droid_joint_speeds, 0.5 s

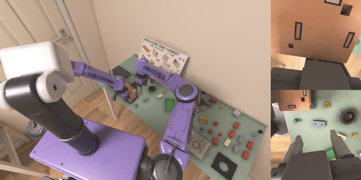R joints 102 12 71 72 -46 -93 10, 560 -19 138, 0 0 -100, 96 -26 0, 66. L joints 111 23 43 99 -63 -55 55, 499 109 26, 8 -4 -100, -42 -91 0, 5. Torso joints 799. Base. Camera -14 -202 865, 58 24 -78, 33 -94 -5

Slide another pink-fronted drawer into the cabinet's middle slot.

[-0.08, 0.42, 0.05, 0.35, -0.21, 0.02, -0.66, 0.30, 0.16, 0.27, -0.01, 0.17, 0.06, -0.14, -0.10, 0.92, 0.002, 0.000, 0.000, 0.000]
